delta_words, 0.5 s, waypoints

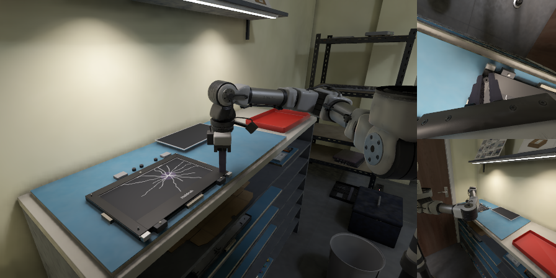R 36 334 627, 0 100 0, -6 0 -100, 11. Base. Camera 376, -1 36 93, 100 2 0

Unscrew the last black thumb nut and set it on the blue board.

R left 1 ccw 1 open 10 B500500500
